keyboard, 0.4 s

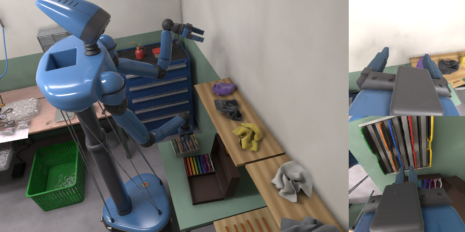R -41 1360 1281, 0 100 -1, 98 0 22, 14. L 105 720 1572, 92 37 -9, -9 0 -100, 94. Base. Camera 1463, -6 66 75, 100 9 0

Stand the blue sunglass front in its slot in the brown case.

R> a23 f19 w33 q1
